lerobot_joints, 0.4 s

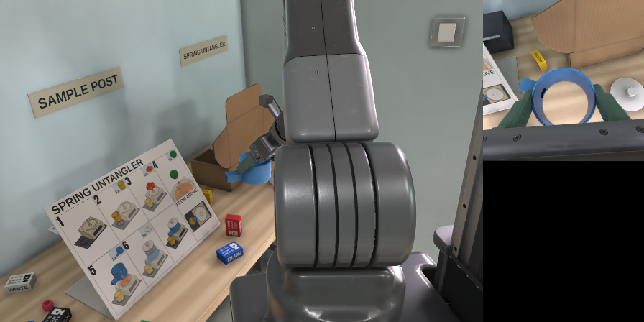R joints 101 55 87 81 34 60, 64 -568 886, 45 -54 -71, -77 -64 0, 81. Torso joints 530. Base. Camera 176 310 1321, -8 -89 -44, -99 12 -7
{"j1.pos": 100.9, "j2.pos": 54.8, "j3.pos": 87.0, "j4.pos": 81.1, "j5.pos": 33.5, "j6.pos": 59.6, "grip.pos": 73, "t1.pos": 530.1, "forward.pos": 0.0, "left.pos": 0.0, "turn_left.pos": 0.0}

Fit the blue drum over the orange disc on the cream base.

{"j1.pos": 100.9, "j2.pos": 54.9, "j3.pos": 86.9, "j4.pos": 81.0, "j5.pos": 33.5, "j6.pos": 59.8, "grip.pos": 70, "t1.pos": 530.1, "forward.pos": -6.9, "left.pos": -8.0, "turn_left.pos": 0.0}
